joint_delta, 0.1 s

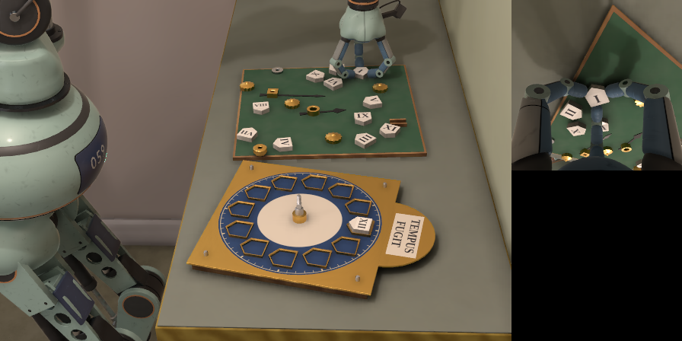R joints -27 52 70 -4 52 111, 542 281 10, -1 0 -100, 14 -99 0, 30, tips 0 -24 133, 20 11 133, -20 12 133. Torso joints 287. Base. Camera 597 -1147 781, -16 80 -57, 99 16 -5

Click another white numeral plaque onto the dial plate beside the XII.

R500500500500500500483t500502500i497498500m503498499 B500500500
